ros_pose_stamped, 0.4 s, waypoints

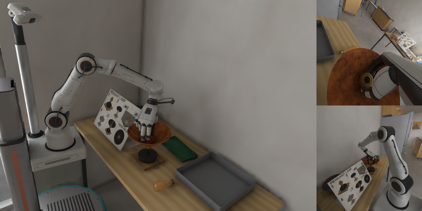R 516 -260 168, 3 4 -100, -77 -64 -5, 49, tips 22 29 177, 34 98 178, 9 99 177, -14 59 81, -31 59 74. Camera -58 -1252 905, 48 77 -42, 86 -50 8
pose: {position: {x: 0.5162, y: -0.2595, z: 0.1680}, orientation: {x: -0.904, y: 0.426, z: -0.007, w: 0.026}}
gripper: {position: 0.0485}
thumb: {thumb_x: 0.0223, thumb_y: 0.0287, thumb_z: 0.1765}
index: {index_x: 0.0342, index_y: 0.0982, index_z: 0.1783}
middle: {middle_x: 0.0087, middle_y: 0.0988, middle_z: 0.1775}
ring: {ring_x: -0.0143, ring_y: 0.0585, ring_z: 0.0809}
little: {little_x: -0.0307, little_y: 0.0587, little_z: 0.0737}

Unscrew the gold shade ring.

pose: {position: {x: 0.5163, y: -0.2582, z: 0.1690}, orientation: {x: -1.000, y: 0.017, z: 0.003, w: 0.026}}
gripper: {position: 0.0338}
thumb: {thumb_x: 0.0221, thumb_y: 0.0537, thumb_z: 0.1715}
index: {index_x: 0.0320, index_y: 0.0842, index_z: 0.1751}
middle: {middle_x: 0.0086, middle_y: 0.0879, middle_z: 0.1737}
ring: {ring_x: -0.0142, ring_y: 0.0605, ring_z: 0.0791}
little: {little_x: -0.0307, little_y: 0.0596, little_z: 0.0718}
